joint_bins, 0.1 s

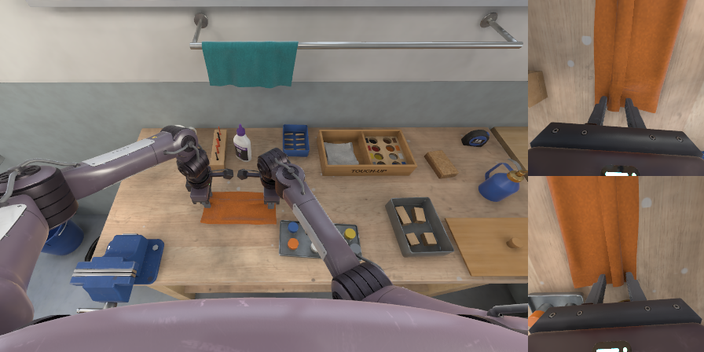R joints 19 -7 -23 68 -10 -88 -56, 509 -23 21, 0 0 -100, 100 0 0, 36. L joints 60 31 -85 68 -69 -20 32, 510 190 22, 0 0 -100, -100 0 0, 33. Torso joints 920. Base. Head 0 56. Camera 127 1 738, 56 0 -83, 0 -100 0

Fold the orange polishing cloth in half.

131 127 129 124 128 129 127 83 129 125 128 123 128 129 126 82 128 128 128 128 128 128
